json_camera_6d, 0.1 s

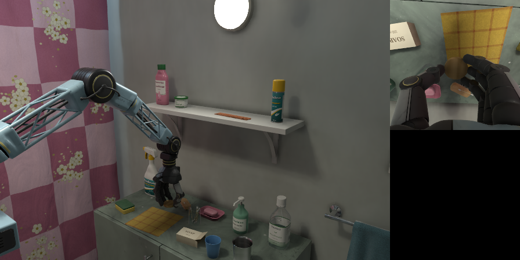R -116 330 1512, 0 97 25, -77 -16 62, 51, tips 0 -35 176, 30 26 178, 0 39 179, -30 26 177. Camera 805, -1 -97 -25
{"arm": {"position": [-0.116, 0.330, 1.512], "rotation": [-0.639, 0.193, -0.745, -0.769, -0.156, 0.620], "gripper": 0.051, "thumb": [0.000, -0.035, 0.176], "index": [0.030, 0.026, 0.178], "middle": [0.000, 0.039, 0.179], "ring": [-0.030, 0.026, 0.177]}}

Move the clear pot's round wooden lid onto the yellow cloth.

{"arm": {"position": [-0.166, 0.356, 1.526], "rotation": [-0.638, 0.190, -0.746, -0.770, -0.157, 0.619], "gripper": 0.036, "thumb": [0.000, -0.027, 0.174], "index": [0.030, 0.024, 0.177], "middle": [0.000, 0.029, 0.177], "ring": [-0.030, 0.026, 0.177]}}
